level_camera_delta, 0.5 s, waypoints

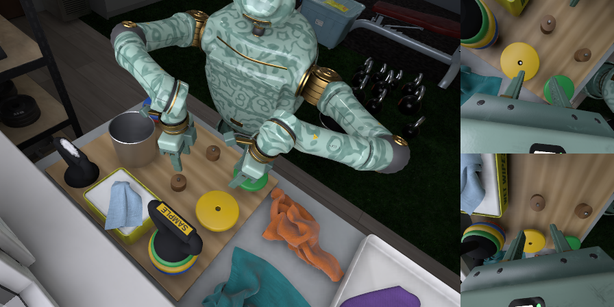R -40 608 459, 14 99 -3, 25 -1 97, 50. L 106 607 420, -30 95 8, 25 0 97, 50. Base. Camera 782, 11 77 62, 99 -15 0

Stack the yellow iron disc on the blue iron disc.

R534555439499503500500 L533555436499501500500 B500500500
